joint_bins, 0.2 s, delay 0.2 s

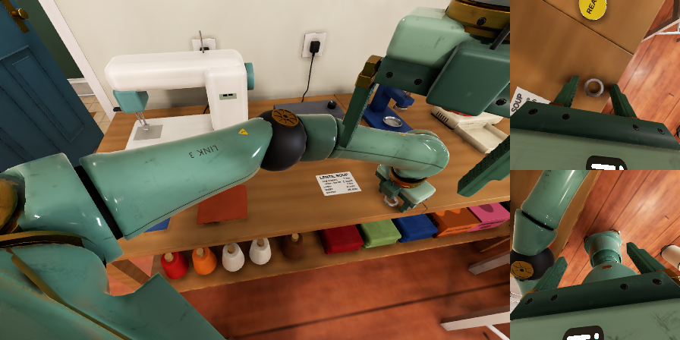R joints 139 11 -92 95 -91 112 -132, 411 14 329, -1 0 -100, 0 -100 0, 110. L joints 95 -8 -102 42 101 -69 44, 668 -64 15, 31 -15 -94, -49 -87 -2, 58. Torso joints 215. Camera 186 46 486, 54 39 -74, 59 -81 0

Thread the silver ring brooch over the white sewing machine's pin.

128 128 128 128 128 128 128 255 128 129 128 130 127 128 129 62 128
